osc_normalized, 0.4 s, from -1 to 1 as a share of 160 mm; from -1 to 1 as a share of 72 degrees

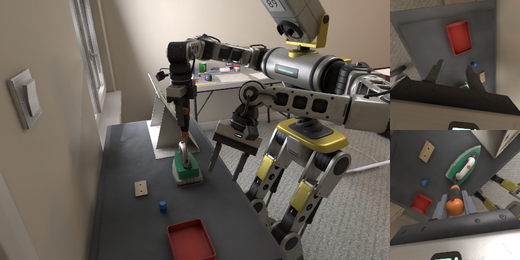R 518 3 249, 0 0 -100, -74 -68 0, 33. L 507 240 191, 41 2 -91, 74 -59 32, 54. Base. Camera 783 717 574, -35 -83 -43, -91 41 -4

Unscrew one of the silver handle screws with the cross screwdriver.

[0.002, 0.002, -0.044, 0.000, 0.000, 0.091, 0.99, 0.000, 0.000, 0.000, 0.000, 0.000, 0.000, 0.02, 0.000, 0.000, 0.000]
